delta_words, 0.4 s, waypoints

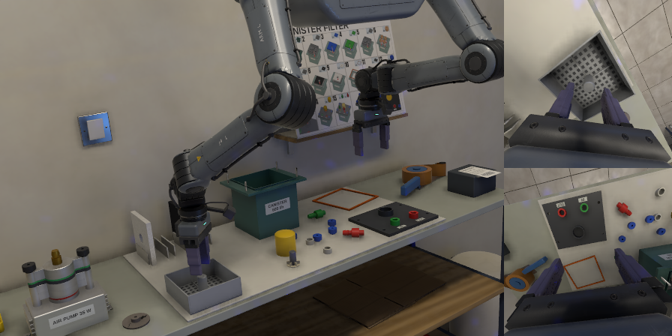R 330 413 1570, 0 100 0, -86 0 -52, 94. L -179 565 1179, 0 100 0, -25 0 -97, 50. Base. Camera 651, -3 27 96, 100 9 0

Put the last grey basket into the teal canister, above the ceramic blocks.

R right 0 L down 37 near 2 ccw 1 B500500500
